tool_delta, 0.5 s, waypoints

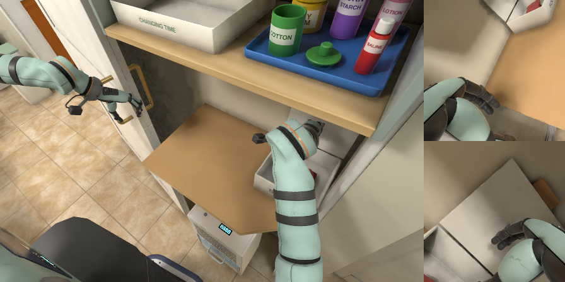R 202 484 357, 21 97 15, 64 -25 73, 64, tips 13 2 105, 18 77 105, 3 79 105. L -297 477 492, 0 100 0, -92 0 -39, 42, tips 12 -12 105, 17 -67 105, 3 -67 105. Base. Camera 1511, -7 78 62, 100 9 0

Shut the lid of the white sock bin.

R527544450463503501488t500507500i500493500m500494500 L500500500500500500501t500500499m500500500 B500500500
